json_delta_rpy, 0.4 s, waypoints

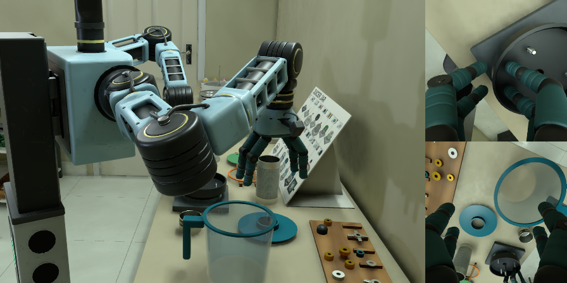R 293 -392 214, 0 0 -100, -98 19 0, 104, tips 19 -59 132, 19 61 132, -19 60 132, -19 -61 132. L 289 -3 65, 3 -6 -100, 51 -86 6, 21, tips 18 19 131, 19 -19 131, -19 -19 131, -19 19 131. Base. Camera -199 -992 521, 48 82 -31, 87 -50 2

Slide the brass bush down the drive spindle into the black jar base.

{"right": {"position": {"x": 62.7, "y": -20.4, "z": -37.7}, "rotation": {"roll": 2.1, "pitch": -0.1, "yaw": -17.4}, "grip": 0.62, "thumb": {"thumb_x": 0.0, "thumb_y": 19.2, "thumb_z": -0.7}, "index": {"index_x": 0.0, "index_y": -18.3, "index_z": -0.6}, "middle": {"middle_x": 0.0, "middle_y": -16.9, "middle_z": -1.1}, "ring": {"ring_x": 0.0, "ring_y": 16.9, "ring_z": -1.1}}, "left": {"position": {"x": 2.3, "y": 9.3, "z": 53.1}, "thumb": {"thumb_x": 0.0, "thumb_y": -0.1, "thumb_z": 0.0}, "index": {"index_x": 0.0, "index_y": 0.1, "index_z": -0.1}, "middle": {"middle_x": 0.0, "middle_y": 0.1, "middle_z": -0.1}, "ring": {"ring_x": 0.0, "ring_y": -0.1, "ring_z": 0.0}}, "base": {"forward": 0.1, "left": -0.1, "turn_left": 0.0}}
